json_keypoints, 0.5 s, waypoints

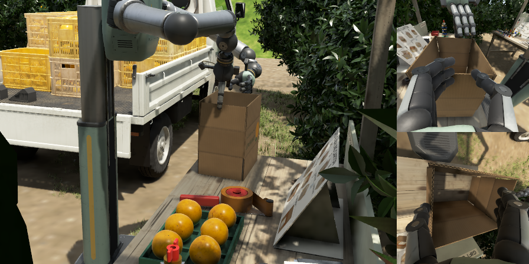R 419 -102 322, -8 42 -90, -1 91 42, 126, tips 0 -75 144, 23 73 147, 0 73 147, -23 73 147. L 471 107 308, -30 -93 -21, -95 31 0, 32, tips 0 26 145, 23 -23 146, 0 -24 146, -23 -24 146. Base. Camera 534 -1872 683, -11 95 -28, 99 12 3
{"right": {"points": [429.1, -151.8, 430.5, 419.6, -167.8, 291.3, 418.7, -35.3, 352.8], "thumb": [0.0, -75.3, 144.5], "index": [23.0, 72.8, 146.6], "middle": [0.0, 73.4, 146.6], "ring": [-23.0, 72.9, 146.8]}, "left": {"points": [506.9, 218.7, 333.0, 446.3, 114.9, 308.3, 495.7, 99.0, 308.1], "thumb": [0.0, 25.6, 144.8], "index": [23.0, -23.4, 146.2], "middle": [0.0, -24.0, 146.4], "ring": [-23.0, -23.9, 146.3]}, "base": [0.0, 0.0, 0.000]}

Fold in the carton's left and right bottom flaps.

{"right": {"points": [442.0, -87.3, 398.1, 428.7, -120.6, 262.5, 427.1, 18.1, 306.6], "thumb": [0.0, -73.4, 145.6], "index": [23.0, 73.1, 146.5], "middle": [0.0, 73.3, 146.7], "ring": [-23.0, 73.4, 146.9]}, "left": {"points": [497.4, 176.8, 299.4, 436.8, 72.9, 274.6, 486.3, 57.1, 274.5], "thumb": [0.0, 25.5, 144.4], "index": [23.0, -23.7, 146.2], "middle": [0.0, -24.3, 146.5], "ring": [-23.0, -24.4, 146.5]}}
